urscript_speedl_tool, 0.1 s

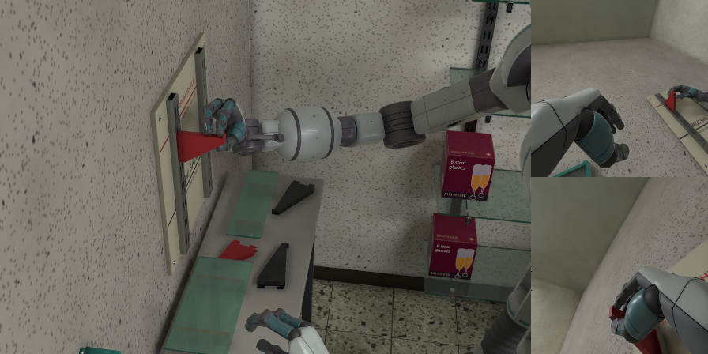R -107 812 1353, -19 -5 -98, -26 -96 10, 19, tips 20 36 153, 31 72 155, 5 80 154. L -10 954 902, -75 25 61, 19 97 -16, 31, tips 22 -32 153, 30 -83 155, 6 -84 154. Base. Camera 1256, 0 56 83, 100 0 0

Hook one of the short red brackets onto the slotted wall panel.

speedl(in_tool([-0.008, 0.013, -0.008, 0.00, 0.07, -0.05]), a=5) # right
rq_move(243) # right
set_thumb([0.000, -0.140, 0.030]) # right
set_index([0.010, 0.080, 0.030]) # right
set_middle([0.000, 0.050, 0.020]) # right
speedl(in_tool([0.000, 0.000, 0.000, 0.00, 0.00, 0.00]), a=5) # left
rq_move(189) # left
set_thumb([0.000, 0.000, 0.000]) # left
set_index([0.000, 0.000, 0.000]) # left
set_middle([0.000, 0.000, 0.000]) # left
set_base([0.000, 0.000, 0.00])
